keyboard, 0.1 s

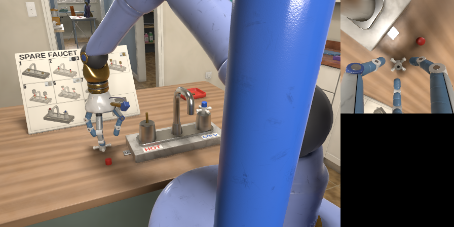R -212 397 715, 0 100 0, -82 0 -57, 62, tips 0 -39 146, 34 20 147, -34 19 146. Base. Camera 1290, 0 41 91, 100 1 0

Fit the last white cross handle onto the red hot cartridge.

-
